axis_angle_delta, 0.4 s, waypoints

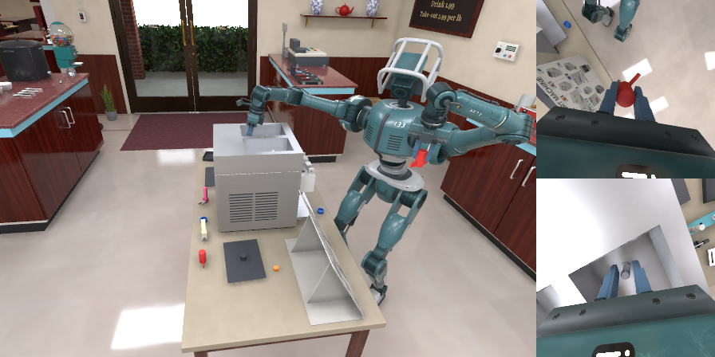R 559 -419 367, 18 -19 -97, -71 -71 0, 25. L 384 291 512, -20 -7 -98, -31 95 0, 27. Base. Camera 1332 665 944, -55 -66 -52, -78 62 3

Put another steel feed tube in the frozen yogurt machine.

right position: -0.7 -1.1 5.4; rotation: 0.01 -0.01 -1.00 1.4
left position: 0.0 0.0 0.0; gripper: 0.0
base: 0.0 0.0 0.0
